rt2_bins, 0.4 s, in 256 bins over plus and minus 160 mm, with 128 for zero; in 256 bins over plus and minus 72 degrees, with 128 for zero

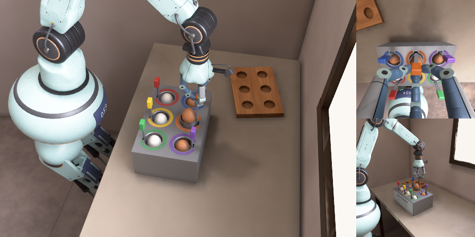R 406 -124 237, -1 1 -100, -59 -80 0, 11, tips 0 -17 146, 16 11 146, -4 3 145. Base. Camera 446 -960 1088, -7 66 -75, 99 10 -1

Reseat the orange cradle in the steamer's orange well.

0 127 128 121 128 128 128 255 128 128 128 128 128 128 128 128 128 128 128 128
